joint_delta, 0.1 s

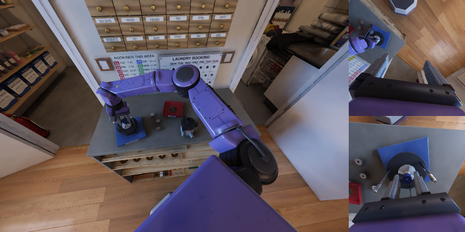R joints 105 17 63 71 85 88 -140, 591 -89 105, 0 0 -100, 32 95 0, 38. L joints 152 -1 14 48 43 -133 61, 540 171 484, 0 0 -100, 0 100 0, 94. Torso joints 779. Base. Head -40 50. Camera 109 -49 630, 49 -41 -77, -64 -77 0

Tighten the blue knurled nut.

R499500501499499501562500 B500500500 E500500
